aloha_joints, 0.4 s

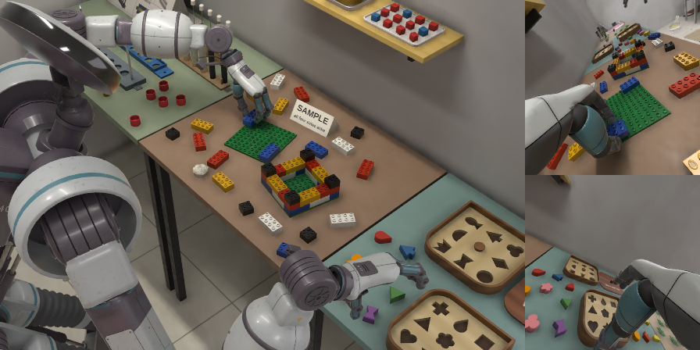R joints 38 31 34 133 38 -90 4, 598 -497 187, 37 -4 -93, 92 -11 37, 119, tips 21 -14 152, 30 130 154, 6 130 155. L joints 94 69 -70 99 105 -53 -43, 715 338 42, 4 -5 -100, -46 89 -6, 26, tips 22 -35 153, 29 -81 154, 6 -81 154. Torso joints 378. Base. Camera 4 -1107 1281, 34 65 -68, 89 -46 -1
[1.632, 1.196, -1.216, 1.730, 1.839, -0.930, -0.754, 0.22, 0.022, -0.035, 0.153, 0.029, -0.081, 0.154, 0.006, -0.081, 0.154, 0.659, 0.534, 0.585, 2.326, 0.670, -1.575, 0.065, 1.00, 0.021, -0.014, 0.152, 0.030, 0.130, 0.154, 0.006, 0.130, 0.155, 0.378, 0.000, 0.000, 0.000]

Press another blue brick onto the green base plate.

[1.627, 1.192, -1.214, 1.724, 1.845, -0.933, -0.774, 0.09, 0.025, -0.061, 0.145, 0.029, -0.064, 0.148, 0.006, -0.071, 0.150, 0.659, 0.534, 0.585, 2.326, 0.670, -1.575, 0.065, 1.00, 0.021, -0.014, 0.152, 0.030, 0.130, 0.154, 0.006, 0.130, 0.155, 0.378, 0.000, 0.000, 0.000]
